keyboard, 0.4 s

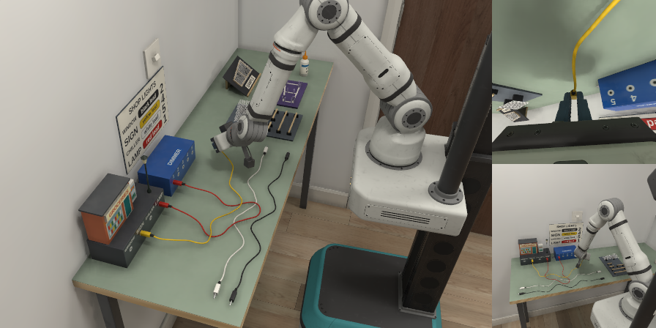R -74 914 1207, -45 68 58, -79 0 -62, 10. Camera 971, 1 64 77, 100 -1 0

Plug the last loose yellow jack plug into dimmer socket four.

> a7 f2 s44 q16 x10
